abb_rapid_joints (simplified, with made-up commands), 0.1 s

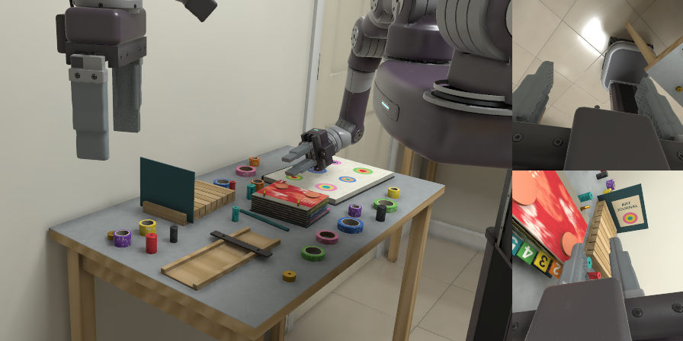R joints 80 91 19 54 -129 -83 -70, 278 -430 94, 66 69 -28, 29 11 95, 28. L joints 20 37 -5 101 0 47 -20, 466 338 361, 0 0 -100, 0 -100 0, 94. Torso joints 879. Base. Camera 284 873 515, 6 -95 -32, -99 -8 6
T_ROB_R: MoveAbsJ [80.0,91.3,19.5,53.8,-128.8,-83.0,-69.6], v10, fine, tool0;
T_ROB_R: g_MoveTo 27.6;
T_ROB_L: MoveAbsJ [20.3,37.4,-5.2,100.9,0.0,47.0,-20.3], v10, fine, tool0;
T_ROB_L: g_MoveTo 94.0;
Set_torso [879.3];
Set_base [0.0,0.0,0.0];

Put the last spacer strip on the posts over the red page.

T_ROB_R: MoveAbsJ [78.5,84.0,25.8,62.6,-115.7,-74.0,-70.0], v400, fine, tool0;
